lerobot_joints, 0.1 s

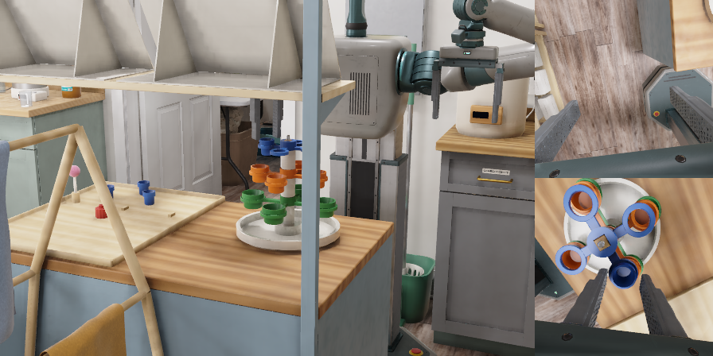R joints 114 19 -101 92 -68 88 17, 603 -43 256, 0 -1 -100, 80 -60 1, 46. L joints 123 72 -94 122 -66 108 -126, 427 401 303, 0 0 -100, 0 -100 0, 128. Torso joints 725. Base. Camera 2226 708 618, -88 -41 -26, -42 91 0
{"right_j1.pos": 113.7, "right_j2.pos": 18.9, "right_j3.pos": -100.5, "right_j4.pos": 91.6, "right_j5.pos": -68.4, "right_j6.pos": 87.6, "right_j7.pos": 16.8, "right_grip.pos": 36, "left_j1.pos": 123.0, "left_j2.pos": 71.7, "left_j3.pos": -93.6, "left_j4.pos": 121.7, "left_j5.pos": -66.0, "left_j6.pos": 107.7, "left_j7.pos": -126.5, "left_grip.pos": 100, "t1.pos": 725.4, "forward.pos": 0.0, "left.pos": 0.0, "turn_left.pos": 0.0}

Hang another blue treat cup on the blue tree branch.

{"right_j1.pos": 115.9, "right_j2.pos": 23.2, "right_j3.pos": -100.7, "right_j4.pos": 97.1, "right_j5.pos": -67.1, "right_j6.pos": 87.7, "right_j7.pos": 17.9, "right_grip.pos": 36, "left_j1.pos": 123.0, "left_j2.pos": 71.6, "left_j3.pos": -93.6, "left_j4.pos": 121.8, "left_j5.pos": -66.0, "left_j6.pos": 107.7, "left_j7.pos": -126.3, "left_grip.pos": 100, "t1.pos": 725.6, "forward.pos": 0.1, "left.pos": 0.0, "turn_left.pos": 0.0}
